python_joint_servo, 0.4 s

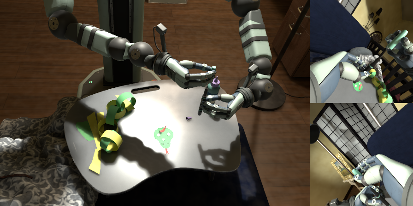R joints 42 -3 120 74 -2 8 -55, 543 246 472, 0 100 5, 100 0 2, 8, tips 12 27 104, 20 48 105, 5 48 105, -9 36 47. L joints 47 50 109 51 4 -67 -33, 545 259 353, -20 -98 -2, -98 20 4, 7, tips 13 -28 105, 20 -47 106, 5 -48 105, -9 -36 47. Torso joints 636. Camera 1044 38 932, -65 9 -75, 6 100 7
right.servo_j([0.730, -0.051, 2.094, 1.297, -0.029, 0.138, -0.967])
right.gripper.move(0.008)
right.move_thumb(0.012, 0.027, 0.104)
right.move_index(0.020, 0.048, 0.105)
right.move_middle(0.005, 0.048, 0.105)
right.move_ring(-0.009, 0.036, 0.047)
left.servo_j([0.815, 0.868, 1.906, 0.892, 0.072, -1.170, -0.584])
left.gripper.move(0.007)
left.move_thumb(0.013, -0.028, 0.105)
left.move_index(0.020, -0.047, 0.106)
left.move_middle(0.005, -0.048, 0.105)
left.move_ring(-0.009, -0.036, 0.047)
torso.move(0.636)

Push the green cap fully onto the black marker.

right.servo_j([0.730, -0.051, 2.096, 1.294, -0.026, 0.135, -0.965])
right.gripper.move(0.000)
right.move_thumb(0.012, 0.038, 0.101)
right.move_index(0.019, 0.044, 0.103)
right.move_middle(0.005, 0.043, 0.103)
right.move_ring(-0.009, 0.035, 0.048)
left.servo_j([0.816, 0.869, 1.904, 0.894, 0.069, -1.169, -0.582])
left.gripper.move(0.000)
left.move_thumb(0.015, -0.041, 0.101)
left.move_index(0.019, -0.039, 0.103)
left.move_middle(0.005, -0.043, 0.103)
left.move_ring(-0.009, -0.037, 0.047)
torso.move(0.631)
